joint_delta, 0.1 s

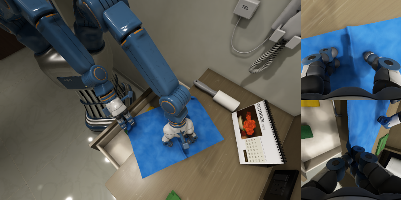R joints -60 72 -18 83 74 -8 -59, 487 323 877, 58 42 -70, 57 41 71, 0, tips 0 -5 116, 16 9 120, -20 5 118. L joints 15 50 -34 70 22 33 52, 569 532 867, 34 16 -93, 21 -97 -9, 53, tips 0 39 116, 15 -36 118, -15 -36 118. Torso joints 142. Camera 682 422 1420, -48 1 -88, 6 100 -2

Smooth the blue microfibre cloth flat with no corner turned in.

R512513489464545542425500t500513491i499487493m505492496 L503512481479506510535499t500500500i500500500m500500500 T499
